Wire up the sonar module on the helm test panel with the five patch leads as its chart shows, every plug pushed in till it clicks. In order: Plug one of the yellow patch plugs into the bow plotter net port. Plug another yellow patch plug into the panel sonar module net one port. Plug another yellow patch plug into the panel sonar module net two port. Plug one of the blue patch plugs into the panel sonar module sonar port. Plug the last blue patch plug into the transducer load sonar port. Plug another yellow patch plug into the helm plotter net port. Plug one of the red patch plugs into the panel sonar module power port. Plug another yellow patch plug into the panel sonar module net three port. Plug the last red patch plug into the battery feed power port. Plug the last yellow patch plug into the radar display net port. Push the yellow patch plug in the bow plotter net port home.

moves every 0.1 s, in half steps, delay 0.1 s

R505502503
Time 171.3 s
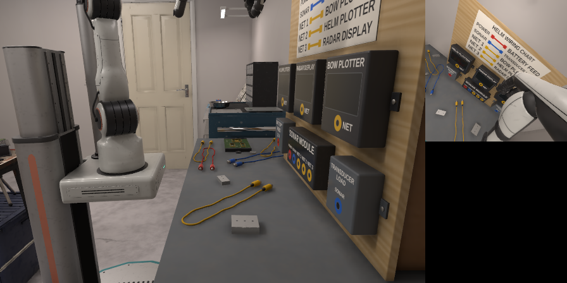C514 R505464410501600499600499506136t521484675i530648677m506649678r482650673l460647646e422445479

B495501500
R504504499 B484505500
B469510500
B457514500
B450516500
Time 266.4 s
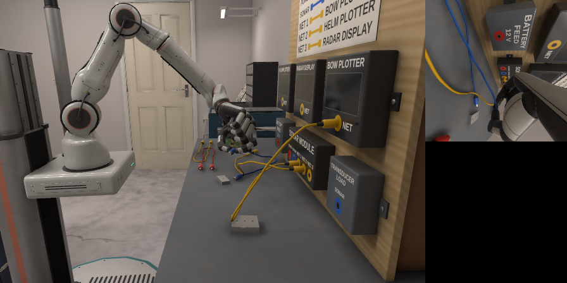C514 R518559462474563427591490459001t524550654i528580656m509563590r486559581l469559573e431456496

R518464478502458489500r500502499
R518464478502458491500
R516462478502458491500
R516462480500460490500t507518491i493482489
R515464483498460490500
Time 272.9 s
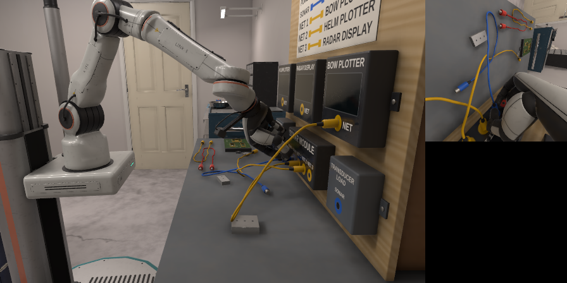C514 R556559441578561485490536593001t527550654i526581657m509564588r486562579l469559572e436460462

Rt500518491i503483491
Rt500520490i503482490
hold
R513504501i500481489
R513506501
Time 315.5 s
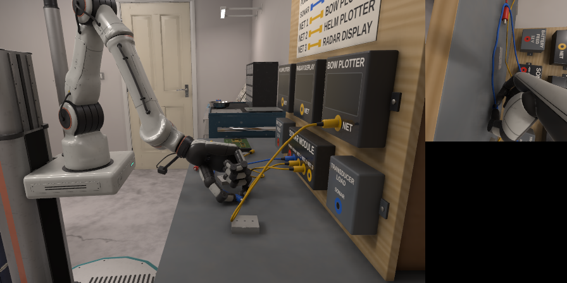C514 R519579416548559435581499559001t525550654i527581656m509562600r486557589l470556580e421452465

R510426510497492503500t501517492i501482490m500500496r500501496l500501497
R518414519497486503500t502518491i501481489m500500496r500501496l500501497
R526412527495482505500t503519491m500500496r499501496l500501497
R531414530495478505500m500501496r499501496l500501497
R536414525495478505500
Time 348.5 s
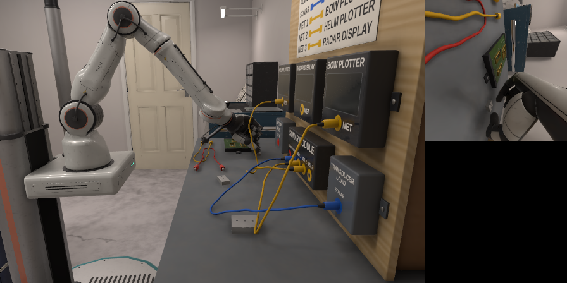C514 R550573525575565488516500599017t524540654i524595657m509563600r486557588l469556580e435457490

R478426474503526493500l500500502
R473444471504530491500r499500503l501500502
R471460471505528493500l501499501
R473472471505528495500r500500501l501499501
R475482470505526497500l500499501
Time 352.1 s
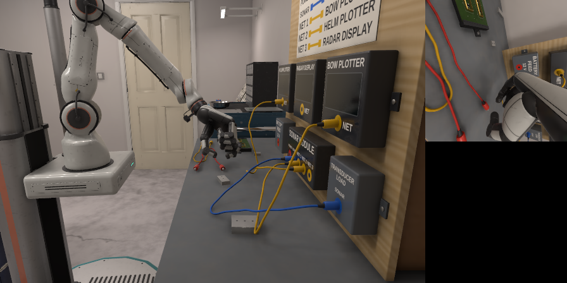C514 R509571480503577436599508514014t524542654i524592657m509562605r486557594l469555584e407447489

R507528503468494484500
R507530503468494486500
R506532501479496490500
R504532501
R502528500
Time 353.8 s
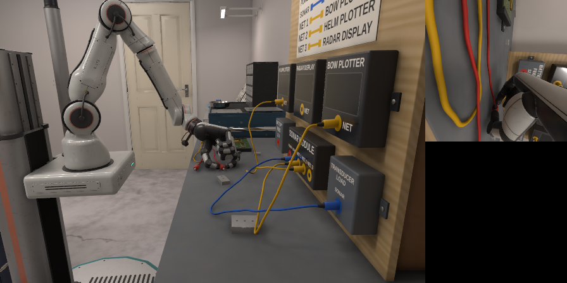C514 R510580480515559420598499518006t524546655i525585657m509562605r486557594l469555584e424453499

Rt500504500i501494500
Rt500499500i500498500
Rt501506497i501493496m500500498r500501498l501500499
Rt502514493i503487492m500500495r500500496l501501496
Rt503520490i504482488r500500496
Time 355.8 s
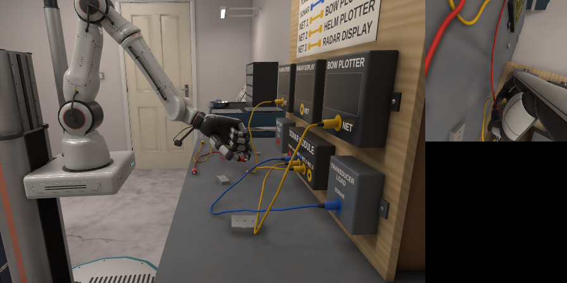C514 R527567465552547429575514564002t524549654i526580657m509564589r486560579l469559572e414448485

R518498461495476503500
R519500463497478505500t503520490i504480488
R517500464497478507500
R519500463497478507500
R519500465497478507500
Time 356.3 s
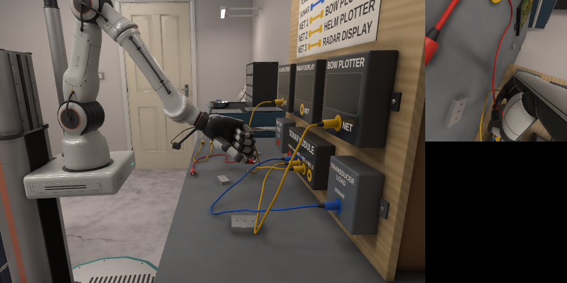C514 R532566455564547439559521578002t524549654i526580657m509564589r486560579l469559572e414448480

R525494474497478507500
R531486483497478507500
R533480491496478509500
R528474498496476509500
R525468501496476509500
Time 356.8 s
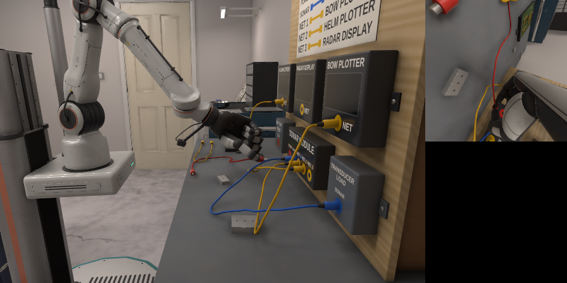C514 R540562451573549452540527588002t524549654i526580657m509564589r486560579l469559572e416449476

R523464503496474509500
R524460505496474511500
R524460505496474511500
R522462506496474511500
R515470505498478509500
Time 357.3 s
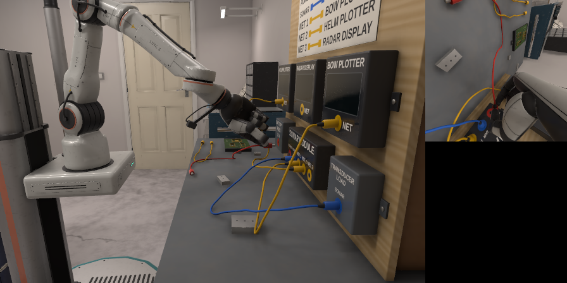C514 R545551453578554468514534593002t524549654i526580657m509564589r486560579l469559572e416449475

R511482504497486505500
R509494502498494502500
R507500503
Rt502516493i503484491m500500499r499501499
Rt501511495i502488494m500501498r499502498l500501499
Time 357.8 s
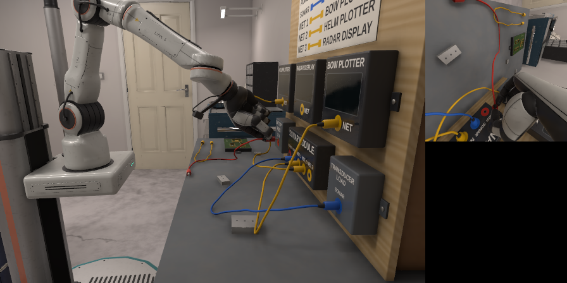C514 R546548454579556474505536593002t524549654i526580657m509564589r486560579l469559572e418450474

Rt501510496i502490495m500500499
Rr500501500
R502502500m500499501l501499501
hold
R502502500
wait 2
R513526495500496500500
R525550491500492500500
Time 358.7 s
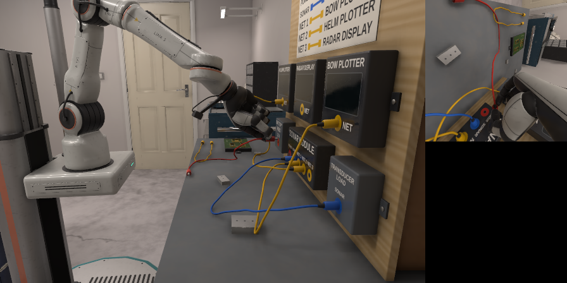C514 R546547454579556474505536593002t524549655i526580657m509564588r486562579l469560572e417450474

R530560488500492502500t501511495i502489494r500499500
R529552490500492500500
R525532495t502513494i503487493m500500501
R522512497t501512495
R512502499t501513494
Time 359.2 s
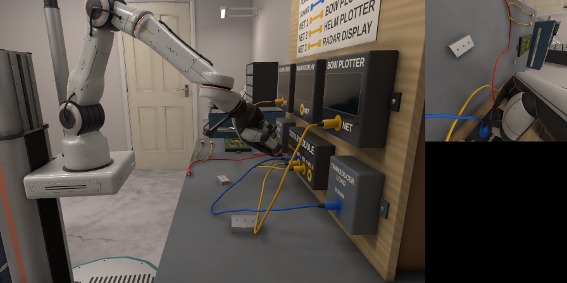C514 R553559453580556479499536593002t524549655i526580657m509564589r486561579l469559572e429455469

Rt501510496i501490495m500501499r500501499
hold
hold
hold
hold
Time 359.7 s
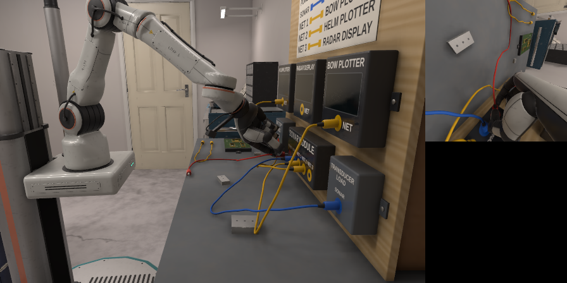C514 R554559453580556479499536593002t524549654i526580657m509565588r486562579l469559572e430455469

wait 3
R506502499
R508502498502498498500
R512504499
R514504499500500500500
R514502499
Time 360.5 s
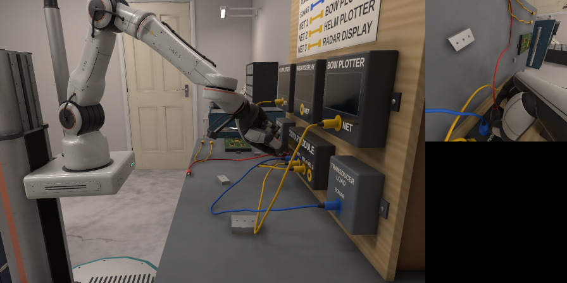C514 R555559452581555480499535594002t524549654i526580657m509565588r486562579l469559572e430456468

R512502499
R512502499t501512495i502488493m500499501
Rt502514494i503486492
Rt502516493i503484491
Rt502518492i503482490
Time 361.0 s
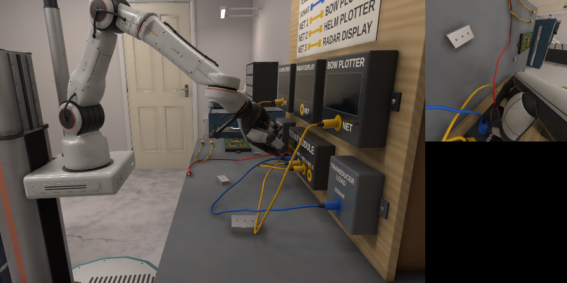C514 R557559452581555480499536593001t525549654i527580657m509564589r486562579l469559572e432456468

Rt502520491i503481489
Rt502521490i503480488
R512502498i504480488
R516502499
R518504498
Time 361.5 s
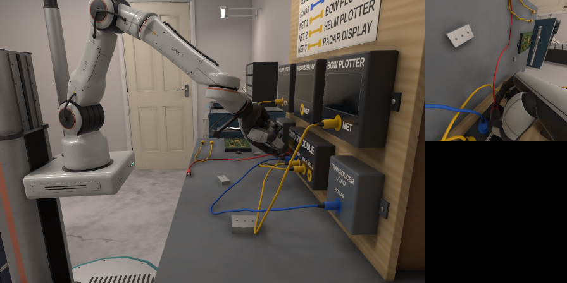C514 R557559452581555480499536593001t525550654i528580657m509564589r486562579l469559572e432456468

R522504499
R522504499
R520504498
hold
hold
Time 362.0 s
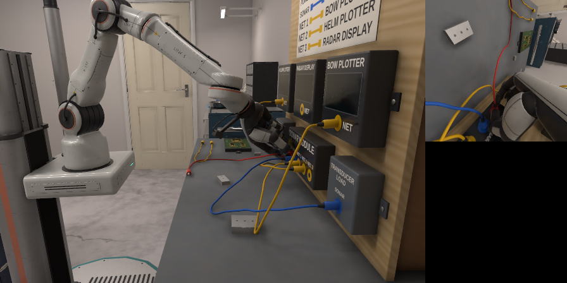C514 R559559452581555480499536593001t525549654i528580657m509564589r486562579l469559572e433457467

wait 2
R510502500t502518493i501482490m500500501r500499501l500500501
R506502499t501508497i500492495m500499507r500496504l500500504
R504504499t500496500i498505498m499498512r500496511l501498507
Rt499492502i496512500m499501511r500498508l501497506
R502500500t499491502i497513500m500500509r500499505l500498504
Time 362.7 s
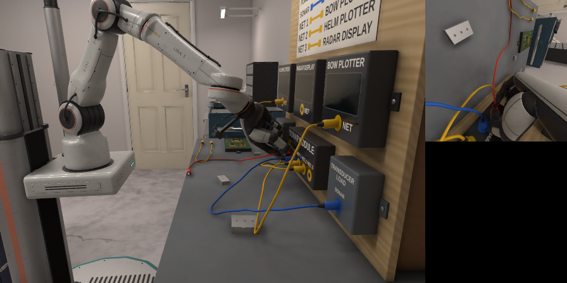C514 R559559452581555480499536593003t525548654i528583655m509562599r486557587l469558578e433457468

R494496501t499494501i496508501r500500503l500500502
R478486505t500498499i498502500m500499503r500500503l501500502
R465474507t500500499i499499500r500500503l501500502
R448468505i500499500r500500503l500500502
R437466503t500501500i500499500l500500502
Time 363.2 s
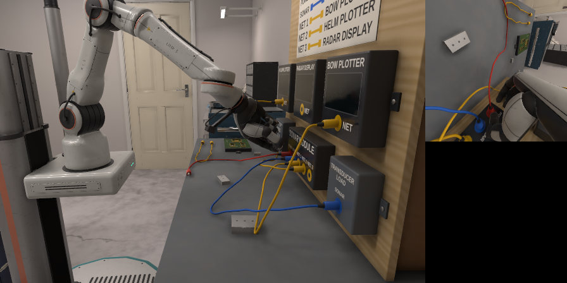C514 R552555453581554480499536593016t524541654i524593656m509562605r486557592l469557582e428454469

R425470502
R417476503l501499501
R421482513l501499501
R437490520
R464498516
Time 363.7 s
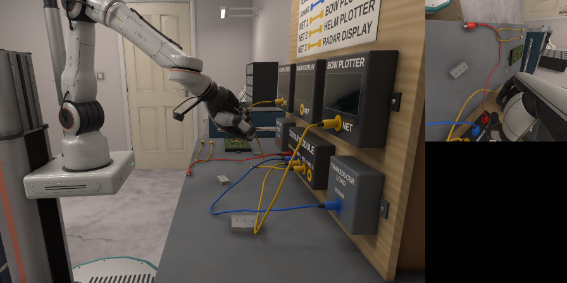C514 R531547455582554480499536593015t524541654i524592656m509562605r486557594l470556584e408447476

hold
hold
hold
hold
hold
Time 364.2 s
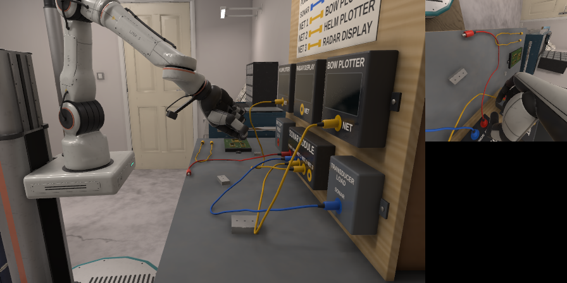C514 R528546456581555480499536593015t524541654i524592656m509562605r486557594l470556584e404446478

R486490530501486506500
R470482562502470510500
R467484576501464512500
R476494579501466514500
R482500581501466516500
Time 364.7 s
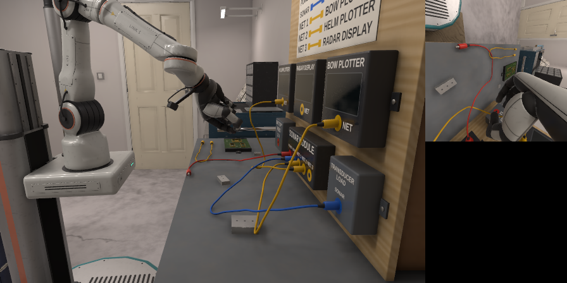C514 R521543470580560496478535591014t524541654i524592656m509562605r486557594l470556584e401446480

R485504585501464516500
R490510586503464516500
R492512590503464516500
R494512589501464516500
R495514593501464516500
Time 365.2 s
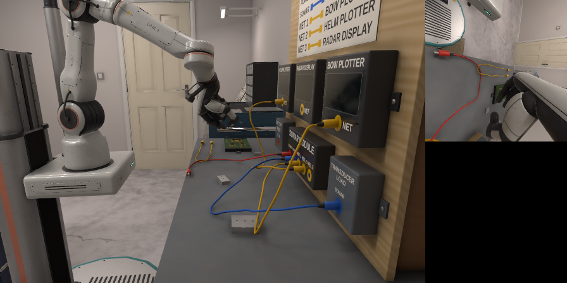C514 R516545495568571520445530578014t524541654i524592656m509562605r486557594l470556584e406446480

R495514593503464516500
R496516595503464516500
R496516595503464516500
R494516597503464516500
R494516599501464514500
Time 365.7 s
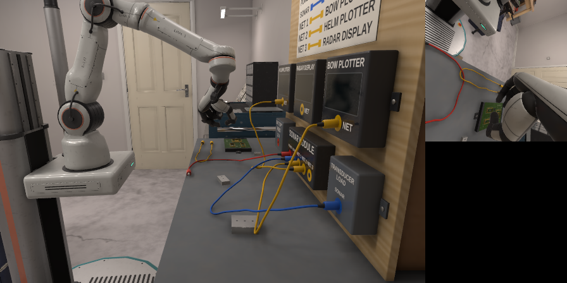C514 R512549522547579539419520556014t524541654i524592656m509562605r486557594l470556584e419450483

R494520599501464514500
R494524599503464514500
R494526597503466514500
R494532595503468514500
R494538595501468512500
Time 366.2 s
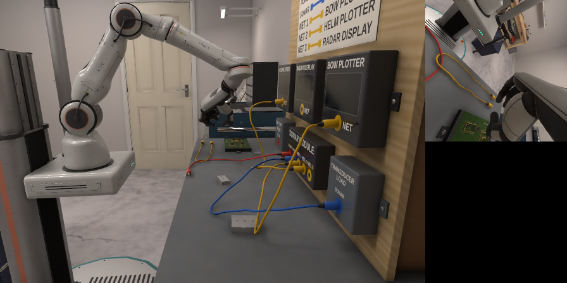C514 R507554549521584550404509526014t524541654i524592656m509562605r486557594l470556584e436458492

R493546593502468510500
R493550583502472508500
R494548560501480506500
R500538537503490503500
R503524516502496502500
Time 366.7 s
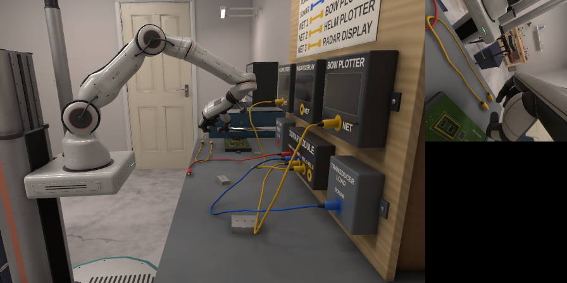C514 R503567571501585552400501501014t524541654i524592656m509562605r486557594l470556584e451471506

R503512505
R504504501
hold
R506502499
hold
R504502499
hold
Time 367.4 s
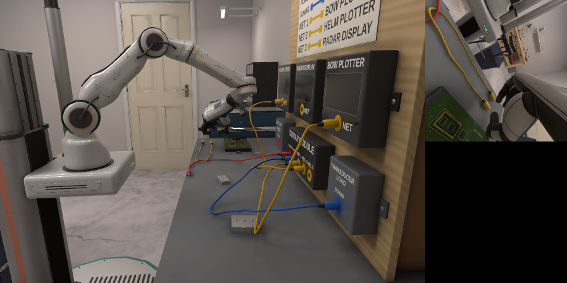C514 R502569572501585553400500500014t524541654i524592656m509562605r486557594l470556584e452474508

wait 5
R502508498511490502500
R500514498521480504500
R500520498526476505500
R500520498526476505500
R500520498526476505500
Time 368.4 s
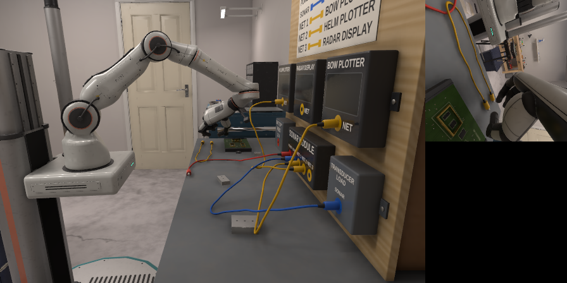C514 R501571572492578562401499488014t524541654i524592656m509562605r486557594l470556584e456477508

R498520498526476505500
R498520500526476505500
R500520502524478505500
R502526502515486505500
R504530501
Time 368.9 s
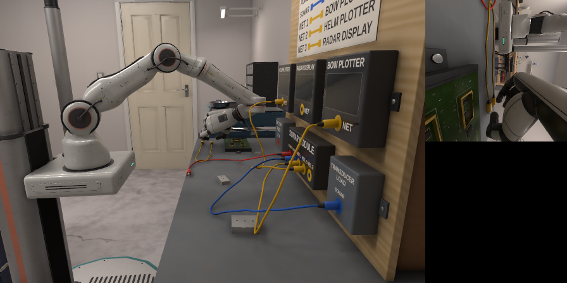C514 R498575573474561575406500466014t524541654i524592656m509562605r486557594l470556584e463488509

R504526499
R504518499
hold
R506506501
Rt503500501
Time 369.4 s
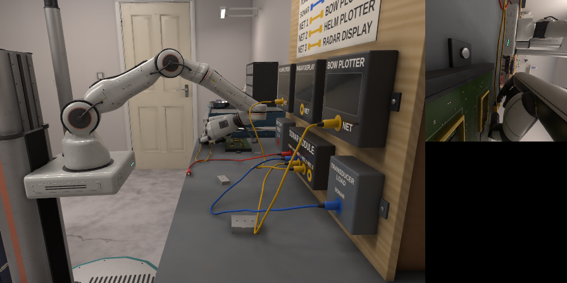C514 R498579573472559576407501464014t522542654i524592656m509562605r486557594l470556584e465491509

hold
Rt503501501i500497500
R500506502t502504500i500495500
R497508503i501495500
Rt502503500i501495500
Rt501502500i501495500
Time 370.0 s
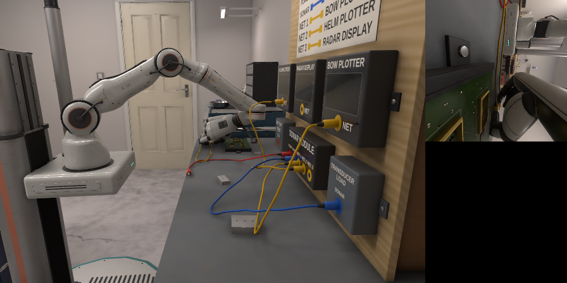C514 R497580573472559576407501464008t523546655i525588656m509562605r486557594l470556584e465491509

R504504501t501502500
Rt501503500i501495500
Rt500503500i500495500
Rt500504500i500495500
Rt501502498i500497498
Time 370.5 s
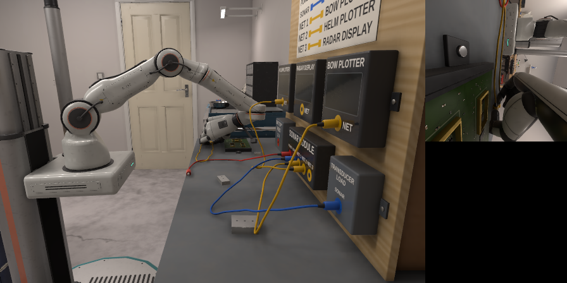C514 R497580573471559575407500464003t524548655i525584657m509562605r486557594l470556584e465491509

R506502501t502509495i502490495m500500497r500500497l500500498
R506482501t503516492i504484491m500499495r500500496l501500496
R506456499502504500500t502516492r500500496l501501496
R504426489502514502500t502513494i501489495m500500495r500500496l501501496
R503408477503524505500t501508497i499493497m500500495r500500496l501501497
